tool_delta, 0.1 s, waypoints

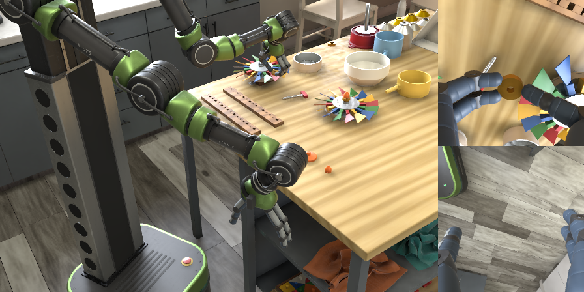R 48 879 913, 0 100 0, 85 0 -53, 126, tips 0 -75 146, 12 74 147, -12 74 147. L 170 903 1806, 7 100 3, -72 3 70, 22, tips 0 21 128, 12 -18 131, -12 -18 130. Base. Camera 1810, -3 56 82, 100 6 0

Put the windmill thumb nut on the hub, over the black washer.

R500500500500500500500 L447594501498504478486t500496498i500504498m500503499 B500500500
